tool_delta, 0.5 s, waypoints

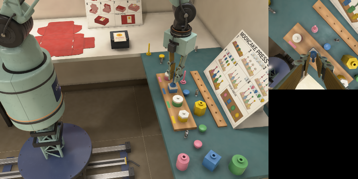R 196 715 882, 0 100 0, 71 0 -71, 22. Base. Camera 1627, 0 67 74, 100 0 0

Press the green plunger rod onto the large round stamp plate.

R499499479500500500501 B500500500
